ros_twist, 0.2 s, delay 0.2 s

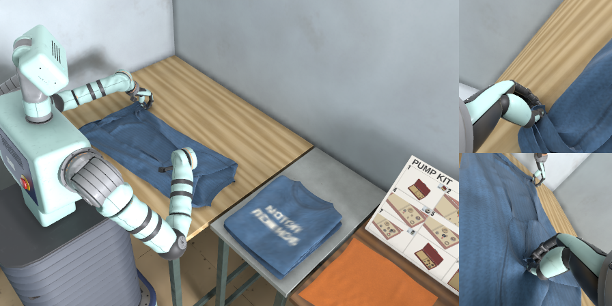R 432 -102 26, 0 0 -100, 70 71 0, 0, tips 13 35 103, 17 47 104, 4 48 104. L 573 343 12, -1 0 -100, -100 -1 1, 0, tips 14 -36 101, 17 -49 103, 4 -49 103. Base. Camera -218 -955 1174, 52 50 -69, 72 -69 5

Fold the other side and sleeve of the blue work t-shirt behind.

right_twist: {linear: {x: 0.000, y: 0.000, z: 0.000}, angular: {x: 0.00, y: 0.00, z: 0.00}}
right_gripper: {position: 0.000}
right_thumb: {thumb_x: -0.004, thumb_y: 0.008, thumb_z: -0.002}
right_index: {index_x: -0.001, index_y: -0.005, index_z: 0.000}
right_middle: {middle_x: -0.001, middle_y: -0.005, middle_z: 0.002}
left_twist: {linear: {x: 0.000, y: 0.000, z: 0.000}, angular: {x: 0.00, y: 0.00, z: 0.00}}
left_gripper: {position: 0.000}
left_thumb: {thumb_x: 0.000, thumb_y: -0.012, thumb_z: 0.000}
left_index: {index_x: 0.000, index_y: 0.017, index_z: -0.004}
left_middle: {middle_x: -0.001, middle_y: 0.013, middle_z: 0.001}
cmd_vel: {linear: {x: 0.000, y: 0.000}, angular: {z: 0.00}}
